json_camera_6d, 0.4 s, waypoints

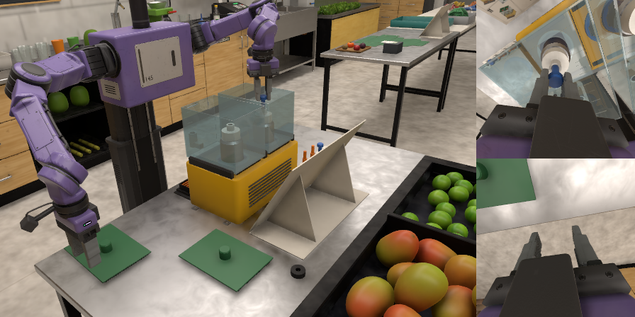R -344 219 873, 5 89 45, 77 25 -58, 54. L 82 -205 1271, 4 89 45, -98 11 -14, 24. Base. Camera 718, -4 -89 -45
{"right": {"position": [-0.344, 0.219, 0.873], "rotation": [0.633, -0.373, 0.679, 0.773, 0.249, -0.584], "gripper": 0.054}, "left": {"position": [0.082, -0.205, 1.271], "rotation": [0.178, 0.434, -0.883, -0.983, 0.114, -0.142], "gripper": 0.024}, "base": [0.000, 0.000, 0.000]}

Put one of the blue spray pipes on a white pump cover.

{"right": {"position": [-0.344, 0.219, 0.873], "rotation": [0.633, -0.374, 0.678, 0.772, 0.240, -0.588], "gripper": 0.054}, "left": {"position": [0.082, -0.202, 1.274], "rotation": [0.178, 0.433, -0.883, -0.983, 0.114, -0.142], "gripper": 0.000}, "base": [0.000, 0.000, 0.000]}
